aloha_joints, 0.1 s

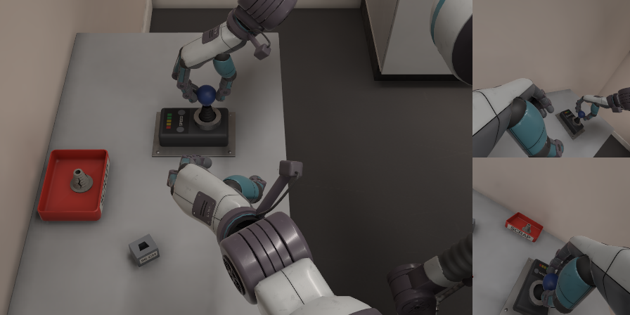R joints -6 91 22 139 -133 69 -105, 538 -386 133, 0 1 -100, 96 -27 0, 34, tips 21 31 153, 30 85 154, 6 86 154. L joints 114 56 -84 127 96 -35 57, 552 -36 305, -38 -66 -64, -87 50 1, 60, tips 22 -18 153, 30 -98 154, 6 -98 154. Torso joints 437. Camera 639 527 1050, -11 -62 -78, -98 18 0
[1.986, 0.973, -1.466, 2.223, 1.678, -0.609, 0.990, 0.50, 0.022, -0.018, 0.153, 0.030, -0.098, 0.154, 0.006, -0.098, 0.154, -0.098, 1.593, 0.386, 2.425, -2.325, 1.198, -1.832, 0.29, 0.021, 0.031, 0.153, 0.030, 0.085, 0.154, 0.006, 0.086, 0.154, 0.437]

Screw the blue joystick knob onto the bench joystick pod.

[1.987, 0.973, -1.466, 2.223, 1.679, -0.609, 0.990, 0.51, 0.022, -0.017, 0.153, 0.030, -0.098, 0.154, 0.006, -0.098, 0.154, -0.180, 1.732, 0.416, 2.437, -2.346, 1.292, -1.495, 0.16, 0.023, 0.048, 0.149, 0.030, 0.075, 0.152, 0.006, 0.080, 0.153, 0.436]
